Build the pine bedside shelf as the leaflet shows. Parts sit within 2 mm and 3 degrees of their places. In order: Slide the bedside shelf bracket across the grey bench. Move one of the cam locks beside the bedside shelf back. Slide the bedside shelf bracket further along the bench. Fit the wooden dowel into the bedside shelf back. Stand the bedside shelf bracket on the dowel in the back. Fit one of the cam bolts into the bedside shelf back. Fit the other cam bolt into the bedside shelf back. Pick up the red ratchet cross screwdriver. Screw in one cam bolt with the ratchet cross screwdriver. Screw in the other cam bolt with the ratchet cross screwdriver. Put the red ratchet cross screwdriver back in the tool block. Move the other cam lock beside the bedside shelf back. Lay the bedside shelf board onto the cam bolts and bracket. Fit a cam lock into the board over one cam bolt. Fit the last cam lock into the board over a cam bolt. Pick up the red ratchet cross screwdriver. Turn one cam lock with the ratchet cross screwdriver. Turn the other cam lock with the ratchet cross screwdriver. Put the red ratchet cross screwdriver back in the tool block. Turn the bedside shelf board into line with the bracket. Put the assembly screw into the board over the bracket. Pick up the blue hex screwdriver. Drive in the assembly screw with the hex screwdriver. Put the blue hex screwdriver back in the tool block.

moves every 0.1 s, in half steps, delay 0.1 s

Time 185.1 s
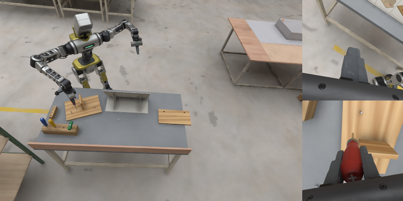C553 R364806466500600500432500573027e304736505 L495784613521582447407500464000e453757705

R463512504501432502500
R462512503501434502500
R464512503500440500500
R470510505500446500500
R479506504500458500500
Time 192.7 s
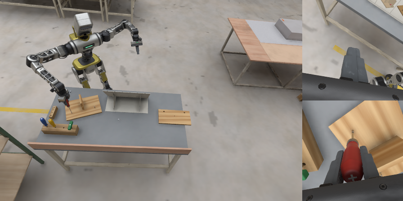C553 R350814466499600500488500599027e295739507 L495784613521582447407500464000e453757705

R499514498500382500500
R499514498502382499500
R499514498502382499500
R500514500500382500500
R500514500499382498500
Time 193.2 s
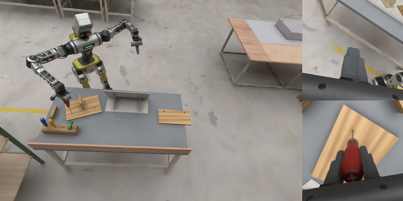C553 R350814466499600499406499535027e294741507 L495784613521582447407500464000e453757705

R500514500501380497500
R499514498502380499500
R499514498502398499500
R497514499499480498500
R497514499499566498500e496508500
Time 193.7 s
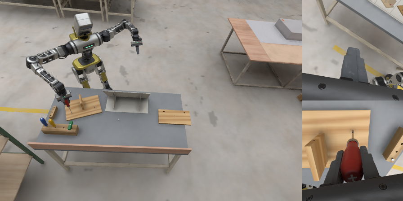C553 R350814466500600500418500443027e294742507 L495784613521582447407500464000e453757705

R497514499499608498500
R497514499500620500500
R497514499500622500500
R497514499500620500500
R498514501499620498500
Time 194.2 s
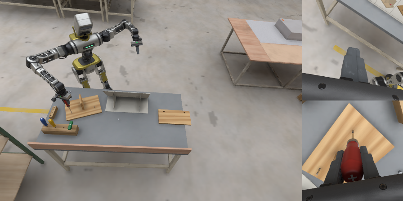C553 R350814466499600499407500537027e294741507 L495784613521582447407500464000e453757705

R498514501500622500500
R500514500500622500500
R498514501500622500500
R498514501499622498500e500500500
R498514501499620498500e500500500
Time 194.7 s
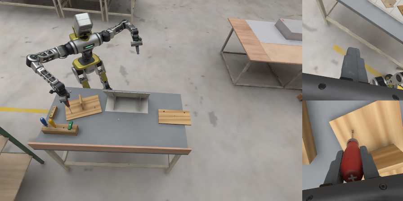C553 R350815466498600500490500600027e296738507 L495784613521582447407500464000e453757705

R500514500499620498500e503500498
R500514500500622500500e504494500
R499514498499622498500e506490501
R497514499499622498500e504492502
R500514500499622498500
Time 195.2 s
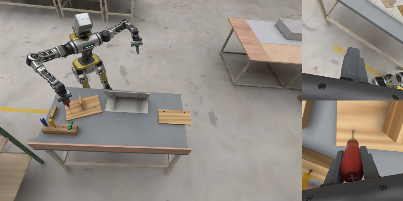C553 R350815466499600501584501555027e297736507 L495784613521582447407500464000e453757705

R500514500499622498500
R499514498499620498500
R499514498499620498500
R499514498499622498500
R499514498499622498500
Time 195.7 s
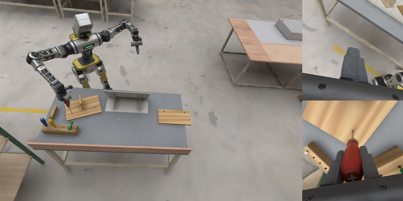C553 R350815466500600501587501451027e299732508 L495784613521582447407500464000e453757705

R499514498499622498500
R499514498499622498500
R499514498499622498500
R499514498500606500500e523478502
R499514498500524500500e509494499
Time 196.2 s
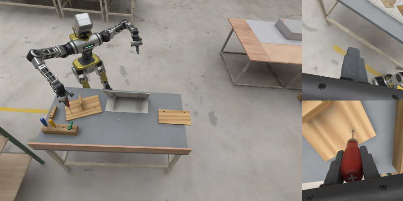C553 R350815466501600500497500400027e302727509 L495784613521582447407500464000e453757705

R500514500500438500500e490516495
R498514501501394497500e480528494
R497514499501384497500
R498514501501382497500
R500514500502382499500
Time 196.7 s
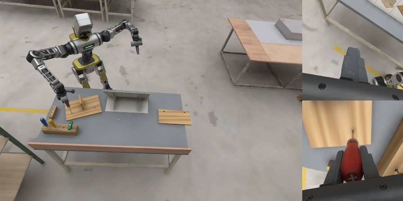C553 R350815466500600501559500419027e301729509 L495784613521582447407500464000e453757705

R500514500502380499500
R497514499501380497500
R497514499501382497500
R497514499501382497500
R499514498502382499500
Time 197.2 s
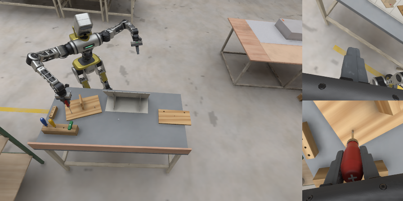C553 R350815466499600501599501516027e298735508 L495784613521582447407500464000e453757705

R499514498500382500500
R497514499499382498500
R497514499501382497500
R499514498502382499500
R499514498500382500500
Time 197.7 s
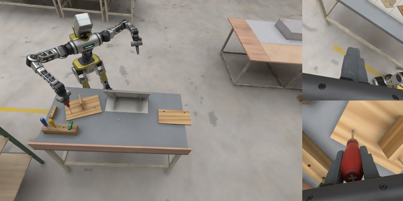C553 R350815466498600501531500595027e296738507 L495784613521582447407500464000e453757705

R499514498501382497500
R499514498501382497500
R499514498500382500500
R500514500500388500500
R499514498499430498500
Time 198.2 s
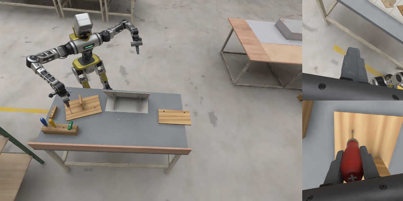C553 R350815466498600499431499572027e295740507 L495784613521582447407500464000e453757705

R497514499501474497500
hold
hold
R500514500
R500514500500486500500
R500514500500442500500
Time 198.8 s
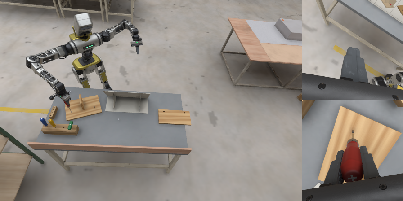C553 R350815466499600499417500556027e294741507 L495784613521582447407500464000e453757705

R499514498501402497500
R499514498501386497500
R500514500502382499500
R500514500500382500500
R500514500499410498500
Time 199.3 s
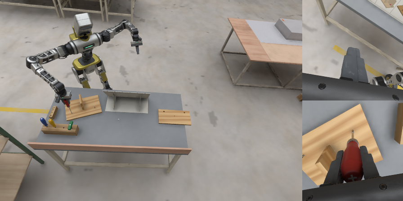C553 R350815466500600499403499477027e294742507 L495784613521582447407500464000e453757705

R497514499499498498500
R497514499499578498500
R499514498499612498500e499506498
R499514498500618500500e502500499
R497514499499622498500e502498499
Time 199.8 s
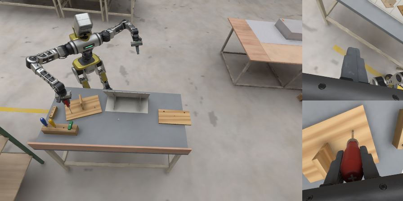C553 R350815466499600499401499487027e293742507 L495784613521582447407500464000e453757705

R497514499499622498500
R497514499499622498500
R497514499500622500500
R498514501500622500500
R498514501499622498500
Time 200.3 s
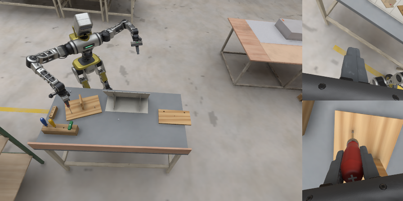C553 R350815466498600499443500582027e295740507 L495784613521582447407500464000e453757705

R498514501499622498500
R500514500500622500500
R500514500502622499500
R500514500499622498500
R498514501499622498500
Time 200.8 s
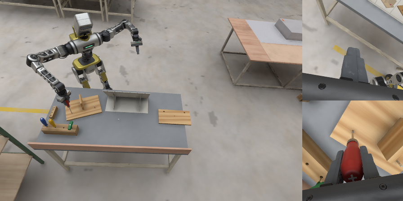C553 R350815466498600500547501588027e297737507 L495784613521582447407500464000e453757705

R500514500499622498500
R499514498501622497500
R499514498501622497500
R500514500499622498500
R500514500499622498500
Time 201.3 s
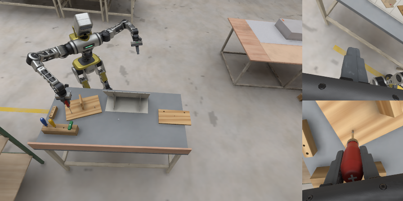C553 R350815466499600501600501499027e299734508 L495784613521582447407500464000e453757705

R499514498499622498500
R499514498499622498500
R499514498499622498500
R499514498499622498500
R499514498500622500500
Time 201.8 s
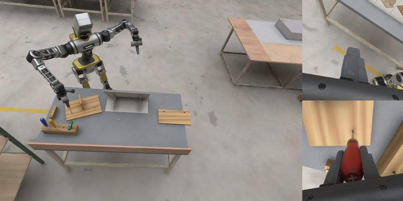C553 R350815466501600501545500411027e301729509 L495784613521582447407500464000e453757705

R499514498500594500500
R500514500499508498500
R500514500499426498500
R500514500502390499500
R499514498502382499500
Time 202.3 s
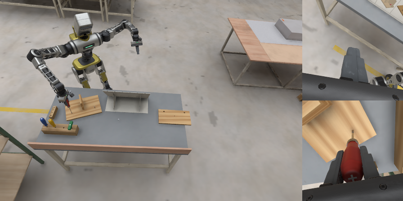C553 R350816466500600500514500401027e303727509 L495784613521582447407500464000e453757705

R497514499501382497500
R497514499501382497500
R498514501501382497500
R498514501502382499500
R497514499502382499500
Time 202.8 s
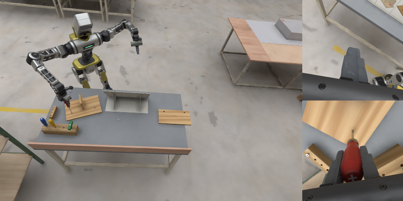C553 R350816466500600501594501466027e299733508 L495784613521582447407500464000e453757705

R497514499502382499500
R497514499501382497500
R497514499501382497500
R499514498500382500500
R499514498500380500500
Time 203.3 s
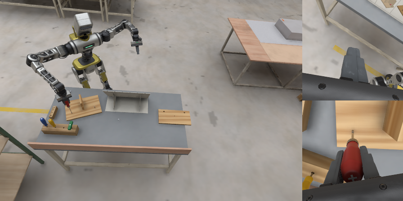C553 R350816466499600501573500568027e296737507 L495784613521582447407500464000e453757705

R499514498502380499500
R499514498501382497500
R497514499501382497500
R499514498499382498500
R500514500500382500500
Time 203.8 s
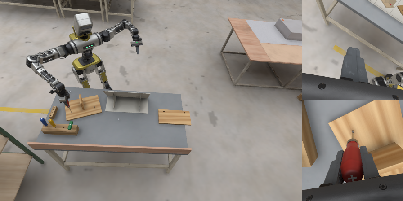C553 R350816466499600500473500596027e295740507 L495784613521582447407500464000e453757705

R500514500500382500500
R499514498502382499500
R499514498501382497500
R499514498501382497500
R500514500500380500500
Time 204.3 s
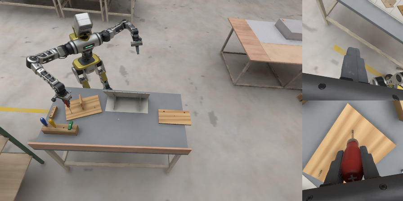C553 R350816466499600499402499521027e294741507 L495784613521582447407500464000e453757705

R500514500500382500500
R500514500501410497500e493516500
R497514499501498497500e493516500
R497516499499578498500e497506499
R497516499499612498500
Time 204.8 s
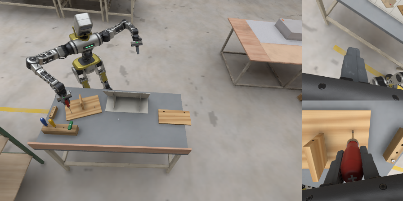C553 R350816466500600499413500450027e293743507 L495784613521582447407500464000e453757705

R497516499499620498500
R499516498500622500500
R499516498500622500500
R497518499499624498500
R497518499499624498500
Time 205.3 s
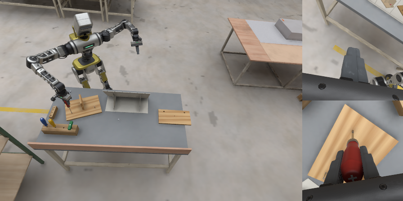C553 R350816466498600499413499550027e295741507 L495784613521582447407500464000e453756705

R497518499499622498500
R498518501499622498500
R498518501499622498500
R498518501499622498500e502502499
R499520498501624497500
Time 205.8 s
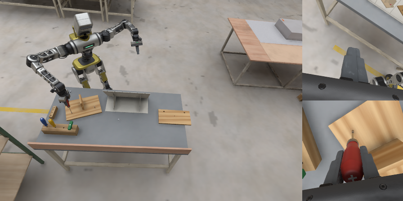C553 R350816466498600500505501600027e296738507 L495784613521582447407500464000e453756705

R499520498501610497500
R499520498501564497500
R498520501499524498500
hold
hold
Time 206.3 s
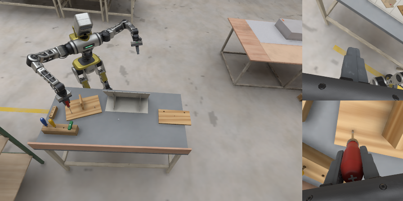C553 R350816466498600500569501573027e297737507 L495784613521582447407500464000e453757705

R499518498502508499500
R499518498502514499500
R497518499501532497500
R497518499501550497500
R497518499501558497500
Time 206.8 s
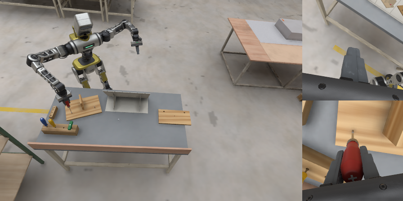C553 R350816466498600501576501565027e297737507 L495784613521582447407500464000e453757705

R500518500499558498500
R500518500499560498500
R499518498501560497500
R499518498501560497500
R500518500501560497500
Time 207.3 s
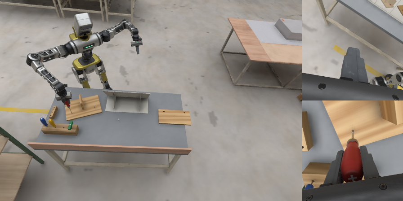C553 R350816466499600501598501520027e298735507 L495784613521582447407500464000e453757705

R500518500499560498500
R500518500501558497500
R499518498501558497500
R499518498501560497500
R500518500501560497500
